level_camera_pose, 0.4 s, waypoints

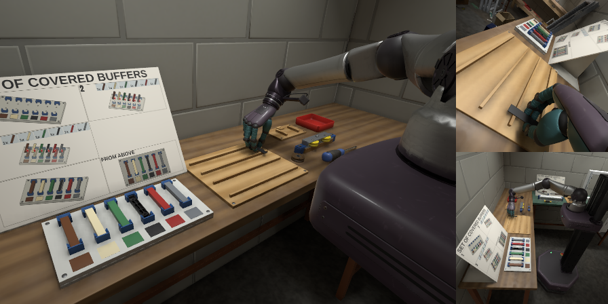R 116 382 818, -4 100 -3, -78 -5 -63, 10, tips 15 35 124, 24 60 125, 7 60 125, -10 40 64, -21 39 57. Base. Camera 398, 3 45 89, 100 -6 0
R529595454496600497422495437010t500500500i500500500m500500500r500500500l500500500 B500500500

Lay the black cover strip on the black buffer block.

R523585447496600497422495437000t501514495i499493498m499492497r500500495l500500497
